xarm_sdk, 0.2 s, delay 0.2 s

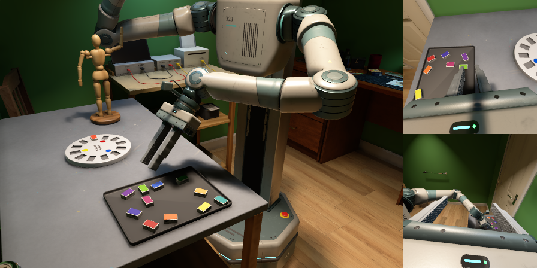R 410 -117 530, 28 93 -22, 95 -31 -10, 128. L 709 108 69, 66 -12 -74, -18 -98 0, 30. Base. Camera 1177 674 495, -70 -58 -42, -64 77 1
right.set_servo_cartesian([410.4, -116.7, 530.3, -156.3, -76.1, 49.0])
right.set_gripper_position(850)
left.set_servo_cartesian([708.8, 107.6, 69.1, 179.9, -42.5, -10.1])
left.set_gripper_position(198)
base.move(0.0, 0.0, 0.0)

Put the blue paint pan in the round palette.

right.set_servo_cartesian([410.4, -116.4, 530.3, -156.4, -76.0, 49.1])
left.set_servo_cartesian([712.0, 140.9, 51.8, 180.1, -42.4, -9.9])
